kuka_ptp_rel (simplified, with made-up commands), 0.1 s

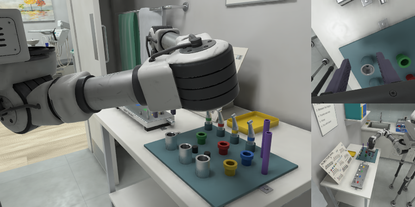R joints 63 100 -78 128 -74 94 -6, 605 14 100, 0 1 -100, 95 -32 -1, 49. Torso joints 610. Base. Camera 155 -544 370, 57 76 -32, 79 -61 -5

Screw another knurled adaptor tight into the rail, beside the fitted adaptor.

PTP_REL {A1 2.24, A2 -1.34, A3 -0.47, A4 0.94, A5 -1.06, A6 -0.06, A7 -4.33}
